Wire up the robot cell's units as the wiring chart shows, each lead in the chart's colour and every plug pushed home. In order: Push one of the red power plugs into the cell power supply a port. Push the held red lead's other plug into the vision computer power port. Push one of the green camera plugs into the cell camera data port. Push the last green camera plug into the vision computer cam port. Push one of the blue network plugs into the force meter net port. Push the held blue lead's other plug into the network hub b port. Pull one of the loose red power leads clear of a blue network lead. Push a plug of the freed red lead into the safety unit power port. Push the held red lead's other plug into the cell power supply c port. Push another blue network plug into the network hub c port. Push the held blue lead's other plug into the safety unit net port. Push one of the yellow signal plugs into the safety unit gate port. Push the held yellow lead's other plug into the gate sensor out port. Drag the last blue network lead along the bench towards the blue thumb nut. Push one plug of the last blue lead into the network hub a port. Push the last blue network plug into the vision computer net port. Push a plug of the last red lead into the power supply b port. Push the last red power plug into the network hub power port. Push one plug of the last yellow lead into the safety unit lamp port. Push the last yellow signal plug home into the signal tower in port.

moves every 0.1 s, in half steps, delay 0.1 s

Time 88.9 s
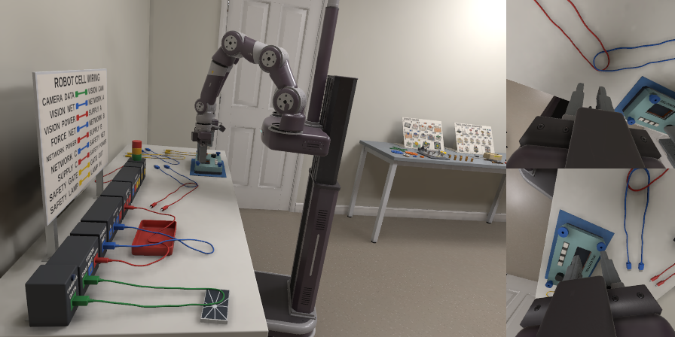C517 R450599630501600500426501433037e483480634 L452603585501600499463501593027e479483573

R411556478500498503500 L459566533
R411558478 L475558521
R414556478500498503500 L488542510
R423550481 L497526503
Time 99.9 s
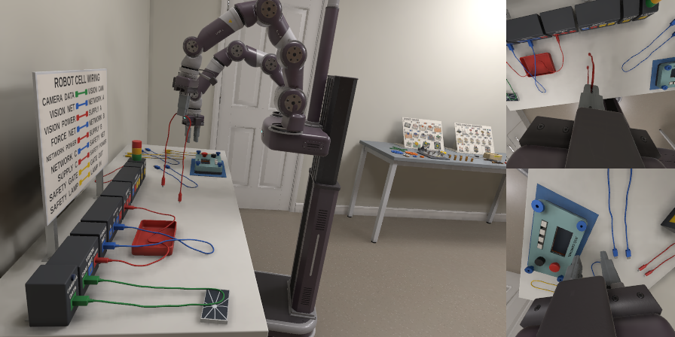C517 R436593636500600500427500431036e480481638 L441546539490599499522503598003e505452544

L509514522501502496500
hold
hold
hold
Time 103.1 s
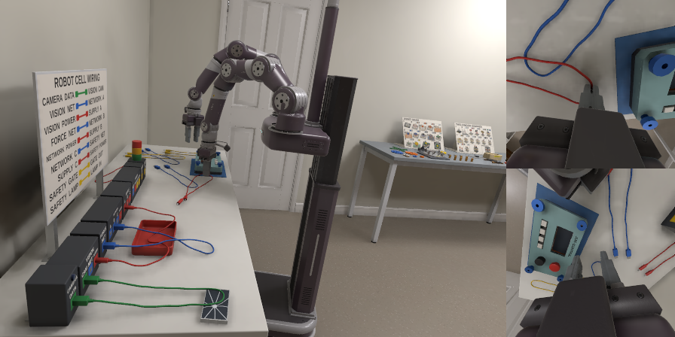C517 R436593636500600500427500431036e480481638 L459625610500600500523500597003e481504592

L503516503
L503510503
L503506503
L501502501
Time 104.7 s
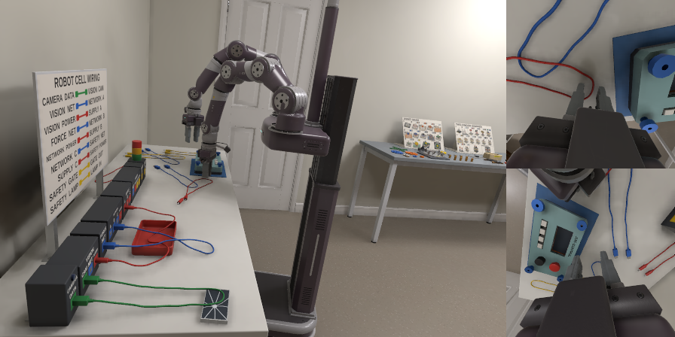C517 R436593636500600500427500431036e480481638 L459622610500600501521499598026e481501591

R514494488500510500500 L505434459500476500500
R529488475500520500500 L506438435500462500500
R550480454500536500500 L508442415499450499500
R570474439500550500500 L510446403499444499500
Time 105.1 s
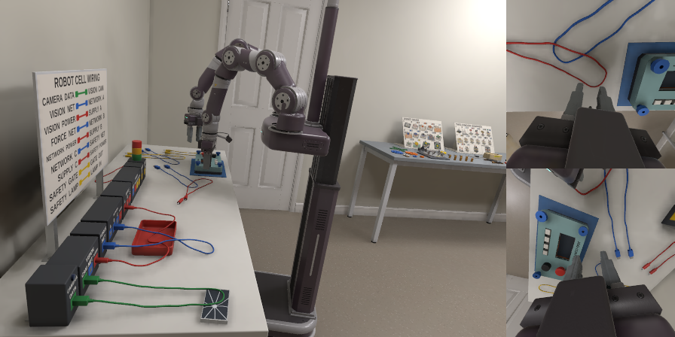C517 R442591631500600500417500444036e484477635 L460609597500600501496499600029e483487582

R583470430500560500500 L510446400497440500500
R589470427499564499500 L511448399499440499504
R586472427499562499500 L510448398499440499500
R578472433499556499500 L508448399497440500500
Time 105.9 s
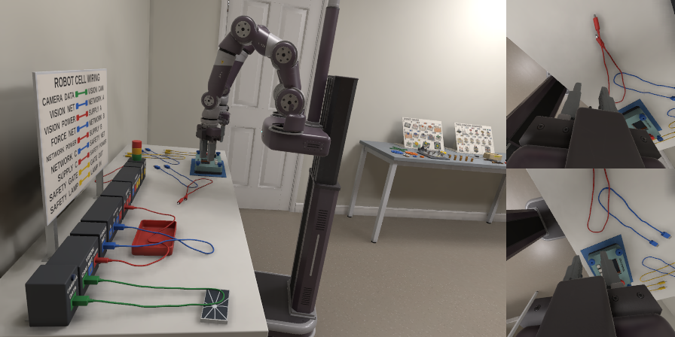C517 R469582609500600501400500509036e502464623 L464587554500600502420499561036e491466551

L507466436496462499500
L505478459499474499500
L502488480499486499500
L501494493
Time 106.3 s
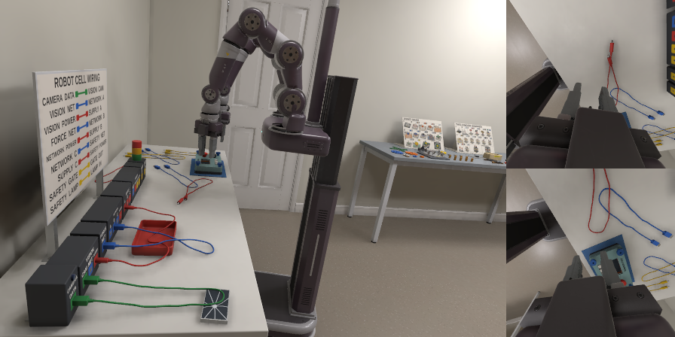C517 R469581609500600500400500509036e501464623 L464582544500600501410500543036e495462545

hold
hold
hold
hold
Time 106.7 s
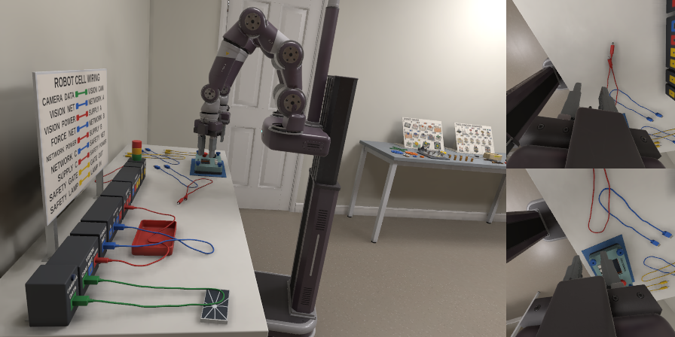C517 R469581609500600500400500509036e501464623 L464582544500600500410500543036e495462545

hold
L503498503
hold
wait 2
B502503503
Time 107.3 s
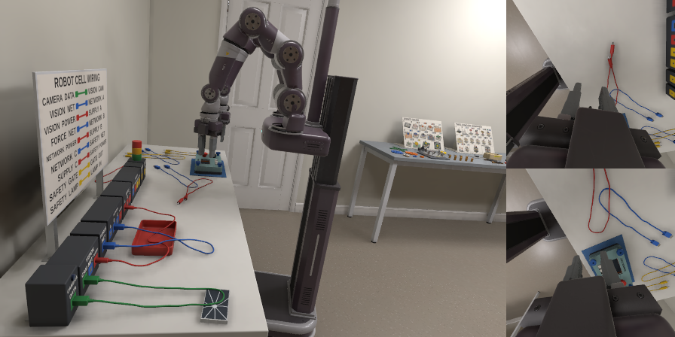C517 R469581609500600500400500509036e502464623 L464582544500600500410500543036e495462545

B508512511
B516525521
R497500492 B522537531
B527546538
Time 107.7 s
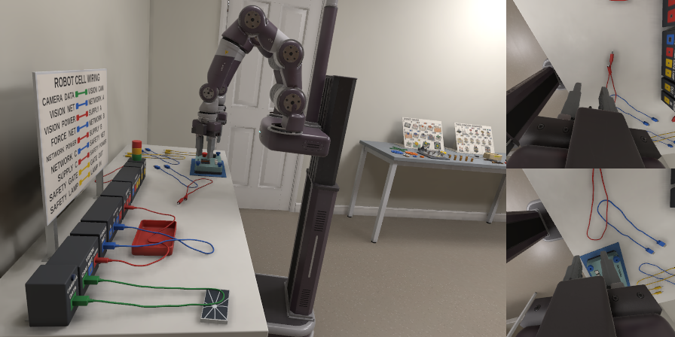C517 R462581595500600500400500503036e493464610 L461581531500600500407500537036e491462532

B529549541
B528547540
B524541535
L506494508499500501500 B519532527
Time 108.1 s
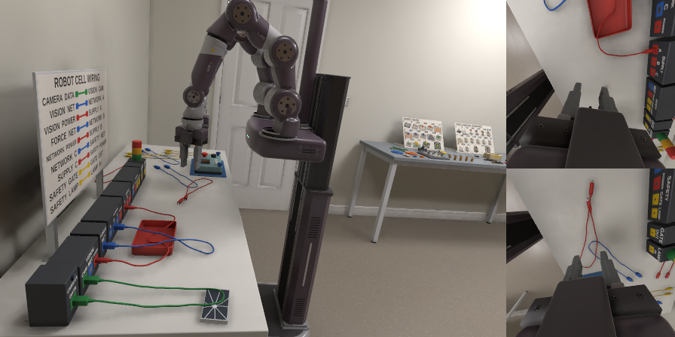C517 R449582563500600501400500492036e479464584 L456582499501600501403500526036e486462506

B512519516
hold
hold
hold
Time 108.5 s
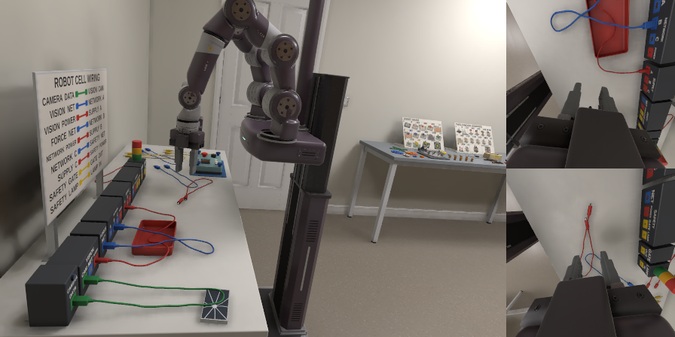C517 R447581556500600500401500489036e476464577 L455582493500600500403500523036e486462500

hold
L500502494
hold
hold
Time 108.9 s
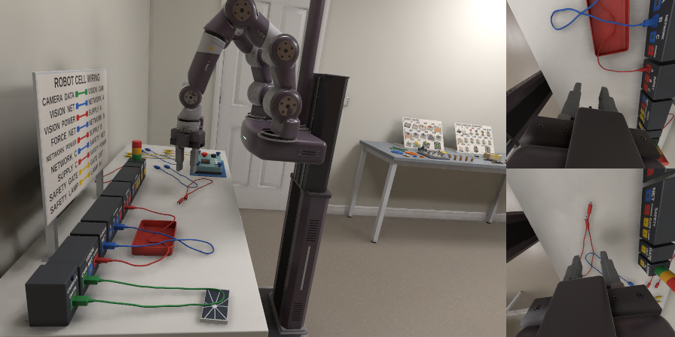C517 R447582556500600501401500489036e476464577 L455582492500600500403500523036e485462500

hold
R503514500 L502512510
R504534493 L501530517
R505564486 L500552524
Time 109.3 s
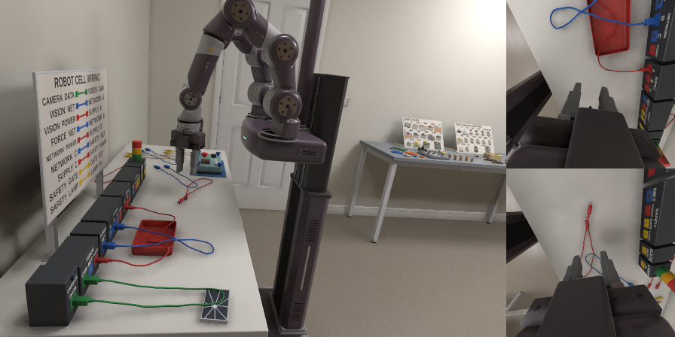C517 R447587555500600500401500489036e474467575 L455586495500600500403500523036e483464500

R505588480 L500564530
R505600477 L501556528499498501500
R508600480 L502538521
R508590486 L502518513
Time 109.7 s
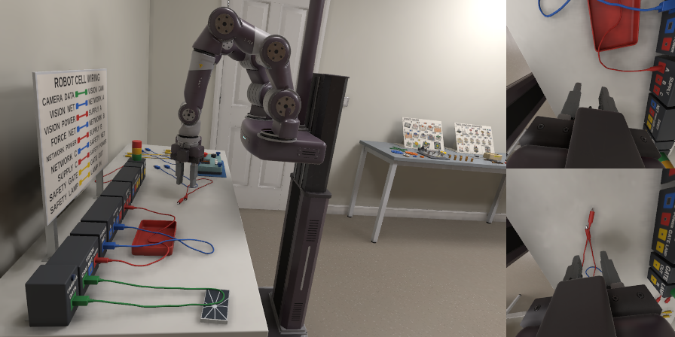C517 R448606551501600501401501489036e466483565 L455597500500600499403500522036e474473503

R507574490
R504550496
R503528500
R501512501
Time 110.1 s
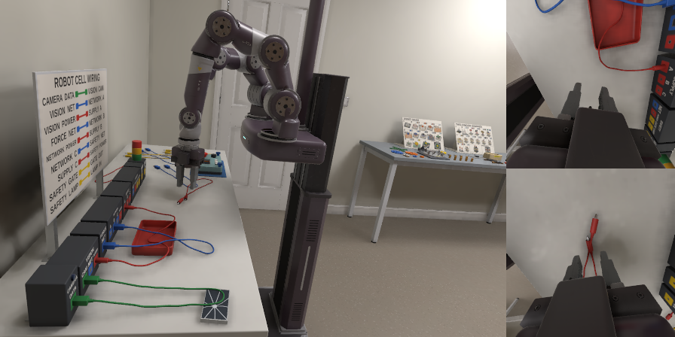C517 R448618550500600501401500489036e462493561 L455598500500600500403500522036e474473503

R501502501497498500500
hold
R501498501499500501500
hold
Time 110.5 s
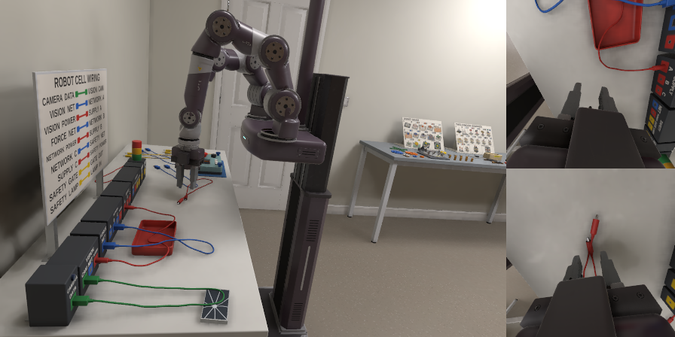C517 R448618550500600500401500488036e462494561 L455598500500600500403500522036e474473503

hold
R500500492500510500500 L503498494
R496500480500524500500 L504498487
R494500465500538500500 L506498476
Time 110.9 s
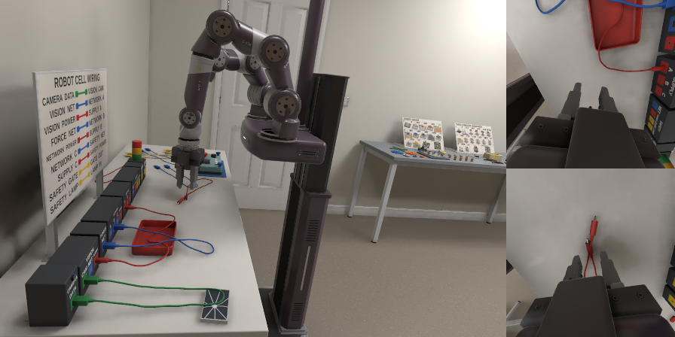C517 R448619547500600500400500497036e463494560 L455598499500600500403500522036e474473502

R494500456500546500500 L506498470
R494500459500542500500 L505498474
R497500473499530499500 L505498483
R500498489497514500500 L504498493
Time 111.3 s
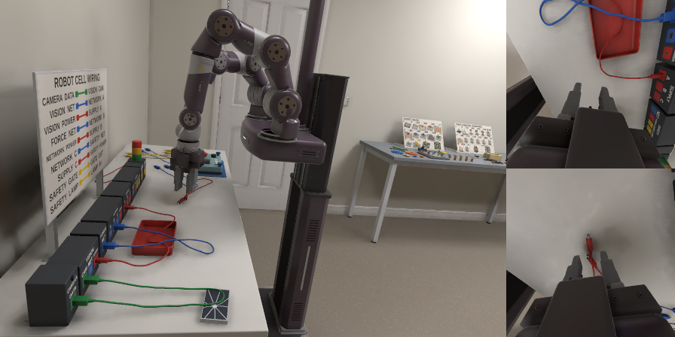C517 R446619539500600500404500526036e464496556 L456598493500600500403500522036e475473498

R500498497499504501500
hold
hold
hold
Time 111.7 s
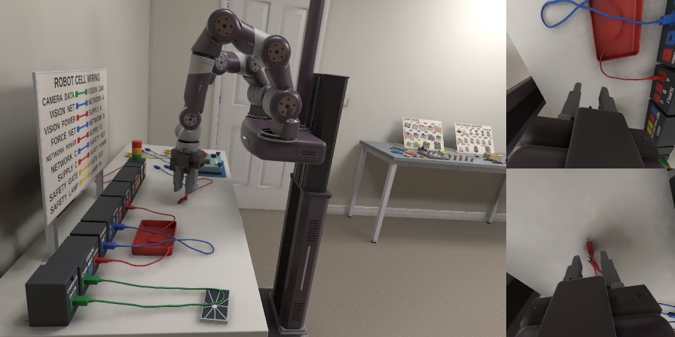C517 R446619539500600500404500528036e464496556 L456598493500600500403500522036e475473497

hold
R502498504
hold
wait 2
R501508501
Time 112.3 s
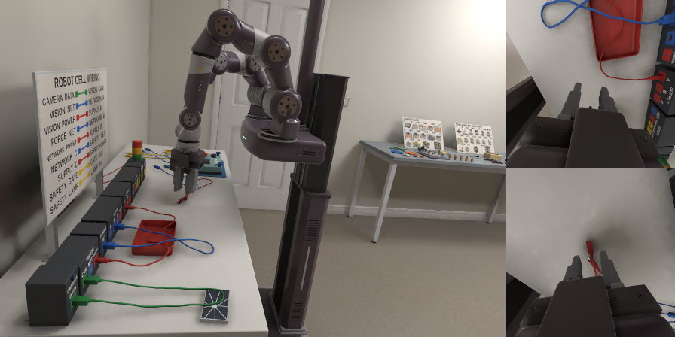C517 R446619539500600500404500528036e464496556 L456598493500600500403500522036e475473497

R500520503
R500528503
R500530500499498499500
R501528501
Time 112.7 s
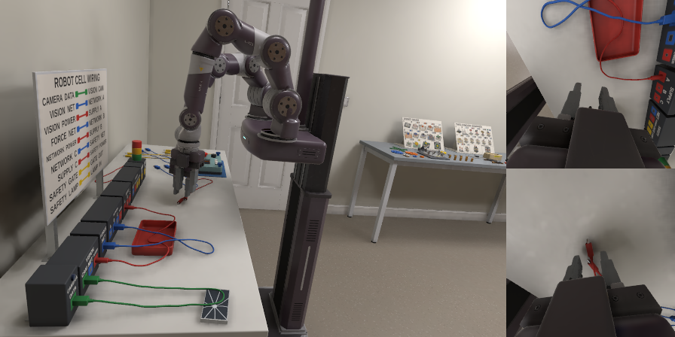C517 R446624539500600500404500528036e462501555 L456598493500600500403500522036e475473497

R501522501500500500500
R501516501
R500510500
R501504501
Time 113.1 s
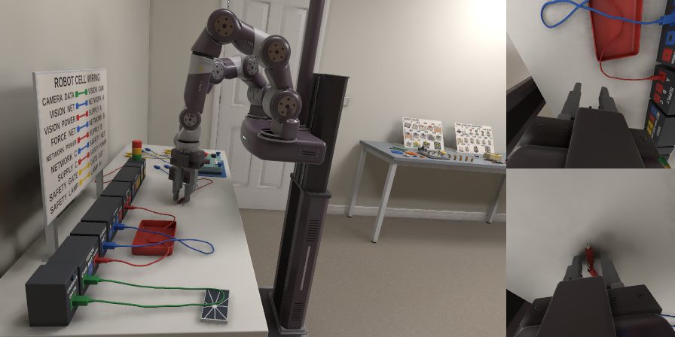C517 R446629539501600500404501527036e462505554 L456598493500600500403500522036e475473497

hold
hold
hold
R501498501500500500464
hold
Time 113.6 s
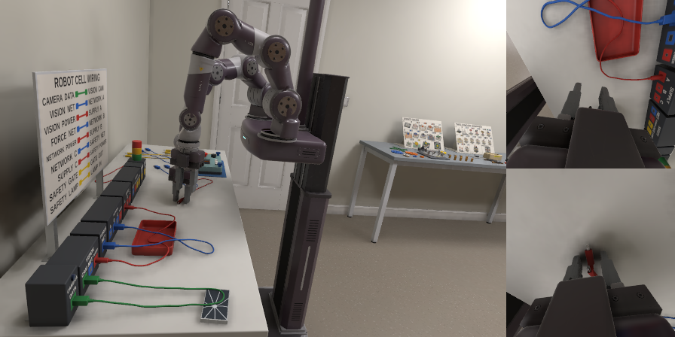C517 R446629539500600500404500527036e462505554 L456598493500600500403500522036e475473497

hold
hold
hold
hold
R501486501
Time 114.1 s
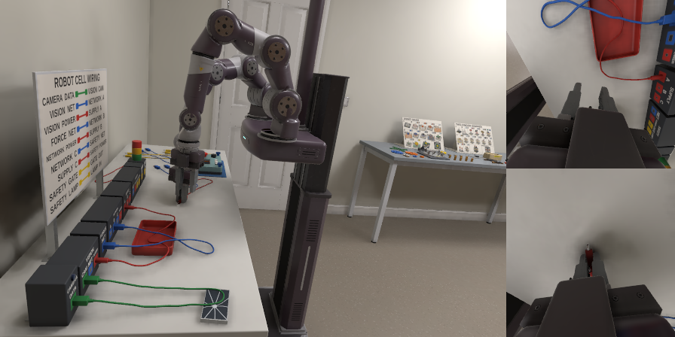C517 R446629539501600500404500527011e462505554 L456598493500600500403500522036e475473497

R499472504 L502500504
R486458515 L501502517500498500500
R470450527 L497508536500494500500
R445452545 L493516564500490500500
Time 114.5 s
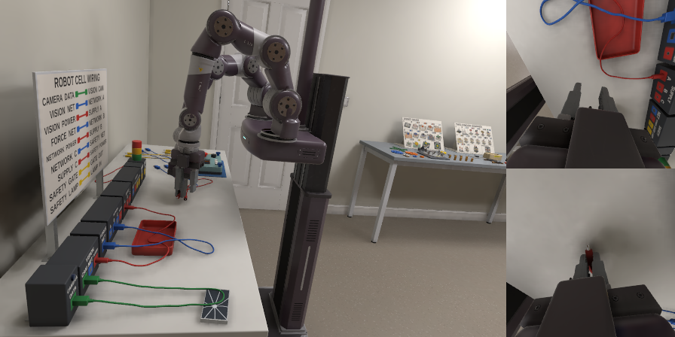C517 R443621541500600500404500527011e461498558 L456599496500600500402500520036e474474500

R426460560 L490522588500486500500
R417466570501500501500 L489526604500482500500
R414468573 L488528611501480501500
R417470570 L489530612501480501500
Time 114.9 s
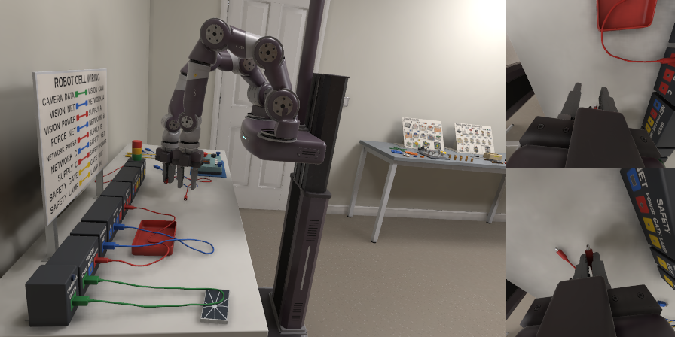C517 R425613555501600499404501527011e453494571 L452604517500600499400500508036e469479516

R423472563 L491530611501480501500
R443480548 L491530611501480501500
R464486530 L489530607501482501500
R484492515 L491534590501486501500
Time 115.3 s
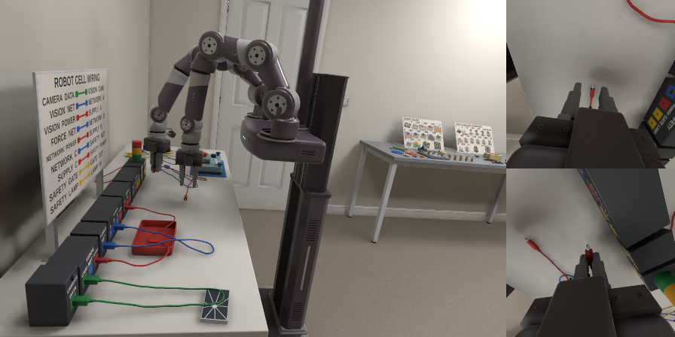C517 R412609565500600499404501527011e448493579 L450611541500600499400500493036e468487534

R496498504 L496536564503488500500
L497530536
L499522516
L502512504501500501500
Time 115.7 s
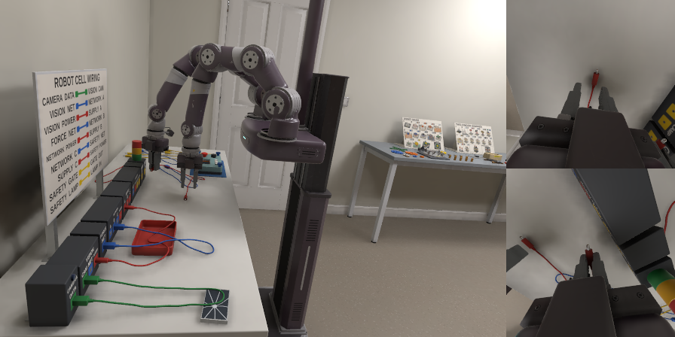C517 R411609566500600500404500527011e448494579 L449618550500600499401500488036e467494541

hold
hold
hold
hold
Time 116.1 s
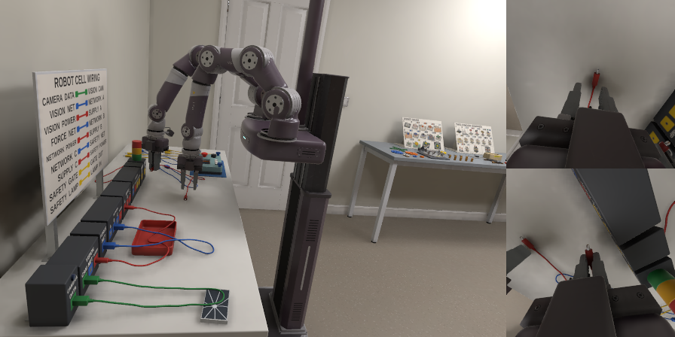C517 R411609566500600500404500527011e448494579 L449619550500600500401500488036e467495541

hold
R503498497 L500498497
hold
hold
hold
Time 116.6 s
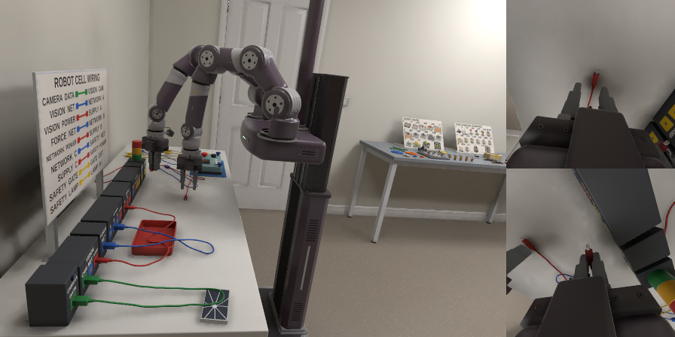C517 R412609565500600500404500527011e448494579 L448619550500600500401500488036e467495541

L499508499
L494518497
L491528498
L493532499
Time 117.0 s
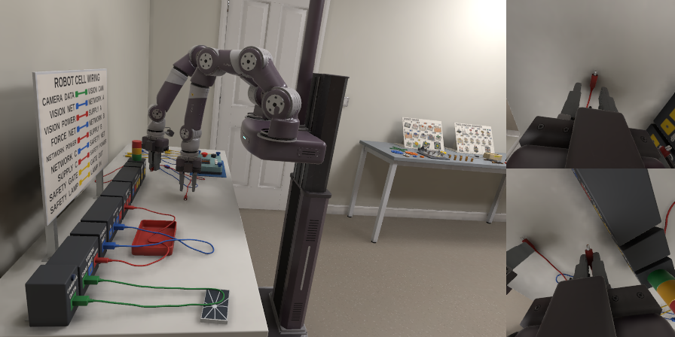C517 R412609565500600500404500527011e448494579 L447623550500600500401500488036e465499541

L496530499
L499524499501500501500
L501516499
L503510500
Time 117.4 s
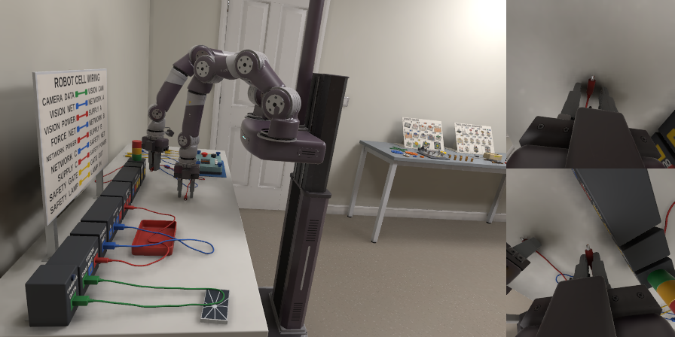C517 R411609565500600500404500527011e448494579 L446628549500600500401500488036e463504541

L503504500
hold
hold
L501498499500500500464
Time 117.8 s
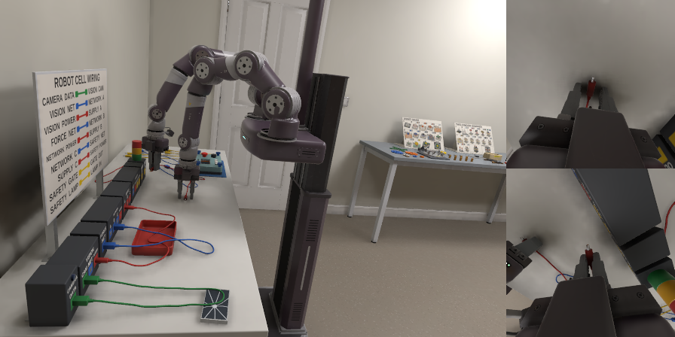C517 R412609565500600500404500527011e448494579 L446629550500600500401500488036e463505541

hold
hold
hold
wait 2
L503484500
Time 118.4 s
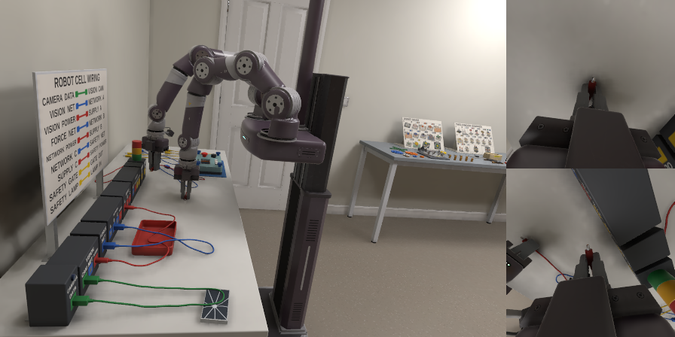C517 R412609565500600500404500527011e448494579 L446629549500600500401500488011e463505541

R503496500500502500500 L503468500
R509486502499510501500 L501444499
R514472508497520503500 L503424494500504500500
R526450516496536502500 L500412479499520499500
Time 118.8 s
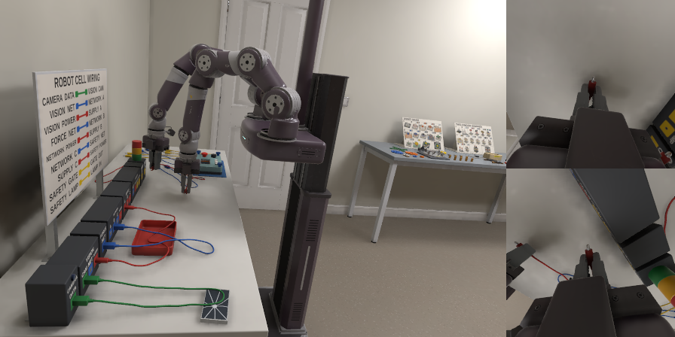C517 R413606566499600499406499535011e450490580 L446618549499600501401499489011e466494539

R536432522493552502500 L498412460499540499500
R544420526492564503500 L497412438499560499500
R545414531492568506500 L499414421499576499500
R547410532493570505500 L498416414499584499500
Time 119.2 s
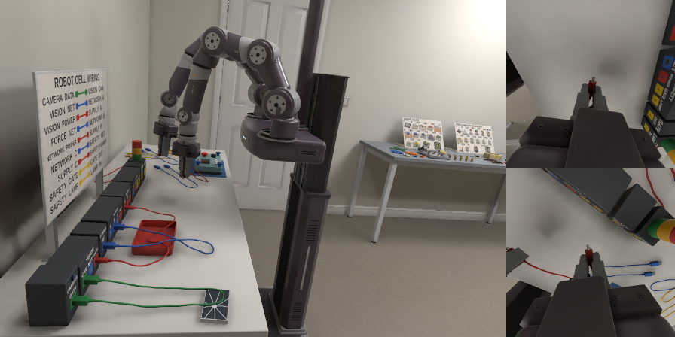C517 R422588573492600494435499576011e460474586 L446597534499600501408499538011e471477528

R545410531493570505500 L496416410499586499500
R542416531495566506500 L496416410499586499500
R539424528497560506500 L495414411499586499500
R529444521499546504500 L495418414496584499500
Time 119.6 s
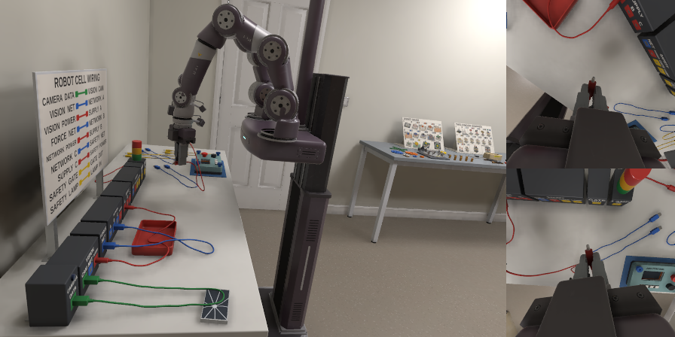C517 R430572578485599495473501596011e477458593 L444581518499600501442498582011e481464514

R519464515500528503500 L497424421496578499500
R509482508501514501500 L497442438499558499500
L497462459499538499500
L499482480499520499500
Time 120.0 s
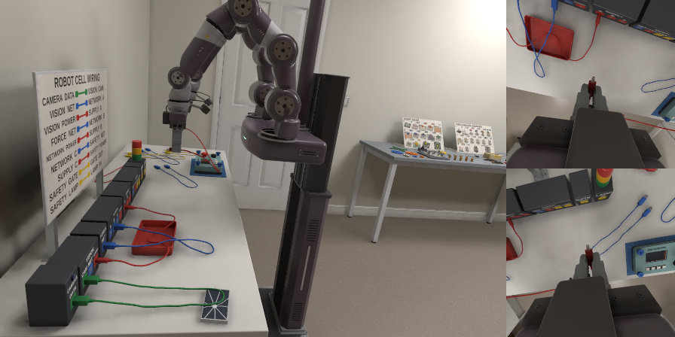C517 R432568580483599498486500599011e482455594 L444568504500600501483499599011e488457507

hold
hold
hold
R503498500
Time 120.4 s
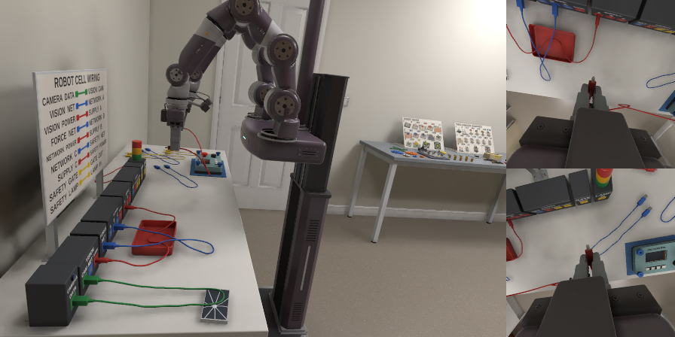C517 R432568580483599498486500599011e482455594 L444568504500600500486500599011e488457507

hold
hold
hold
hold
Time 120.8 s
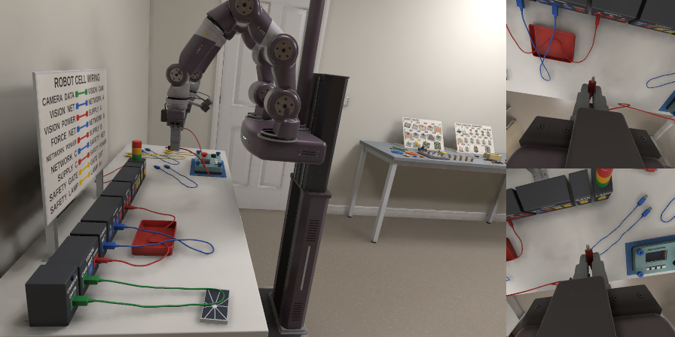C517 R432568580483599498486500599011e482456594 L444568503500600500486500599011e488457507

hold
hold
hold
R495514493 L494510503
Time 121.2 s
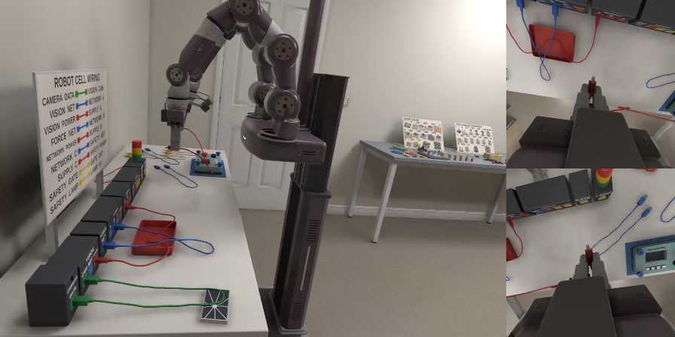C517 R432568580483599498486500599011e482455594 L444568504500600500486500599011e488457507

R486532482 L486526509
R475558469 L472548518
R467580456 L461568524
R460592449 L455582529
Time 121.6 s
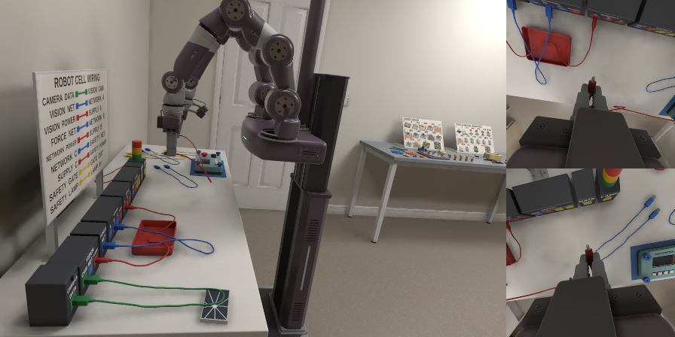C517 R427580574484599499486499599011e471464588 L438578507501600500486500599011e478465508

R459596447 L453586530
R462594449 L453588533
R467588453 L455588532
R474566463 L456586530
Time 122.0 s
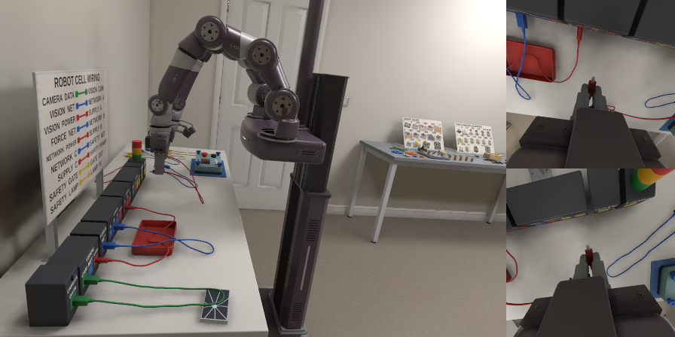C517 R418600563484599499486499599011e458482578 L427597514501600500486500599011e464481512

R483540477 L457582529
R494518489 L464572521
L471560511
L478548504
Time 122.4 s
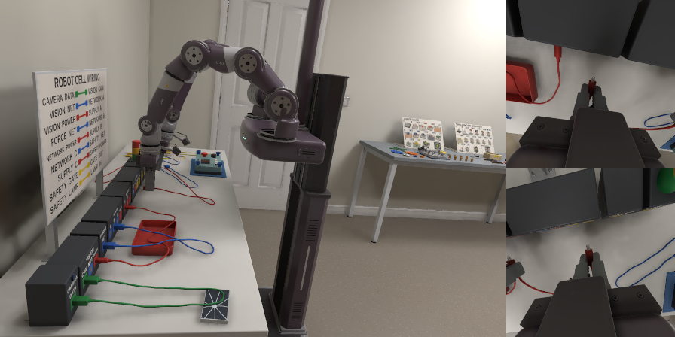C517 R416606560483599498486500599011e455488575 L418614518501600500486500599011e455497515

L482540499
R503498500499500499500 L487528499
L493516499499500501500
L497506500
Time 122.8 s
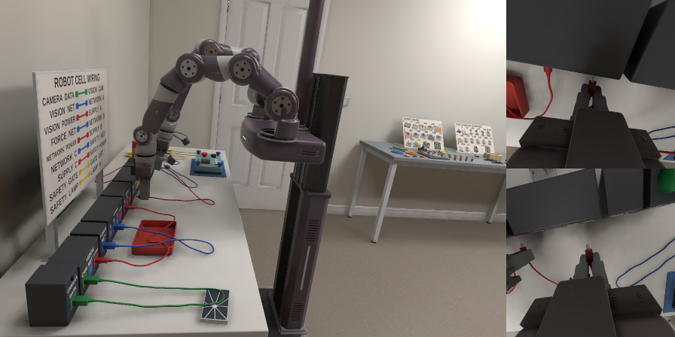C517 R416606560484599497486500599011e455488576 L415621518500600500486500599011e453504515

hold
hold
hold
L499500499
L491502498501502501500
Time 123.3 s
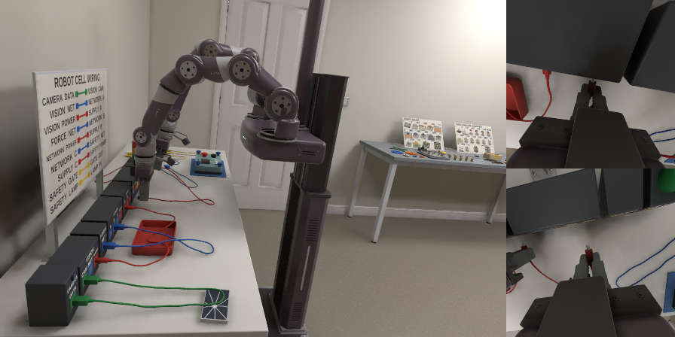C517 R416606560484599497486500599011e455488576 L415621518500600500486500599011e452505515

L487502496
L484502496
L484500496
L486498498
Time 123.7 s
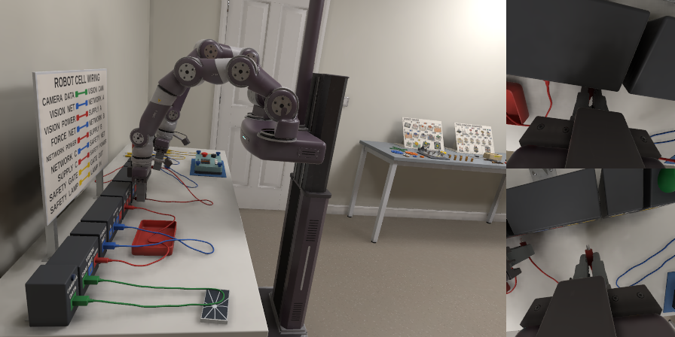C517 R416606560484599497486500599011e455488576 L412622517500600500487500599011e451507514

L489498498
L489498498
R500500500 L490500499
hold
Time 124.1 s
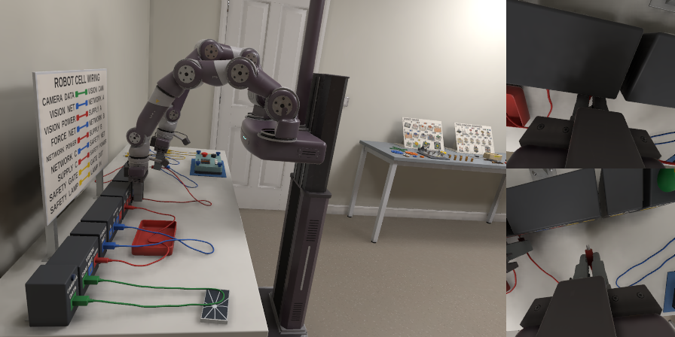C517 R416606560484599497486500599011e455488576 L410622517500600500487500599011e451508514

hold
L489500498
L483500498
L480500498
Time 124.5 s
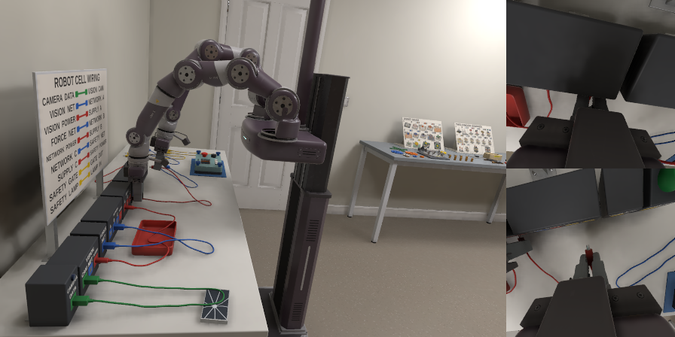C517 R416606560484599497486500599011e455488576 L410622517501600500487500599011e451509514

L479500497
L476500497
L480500498
L486498498
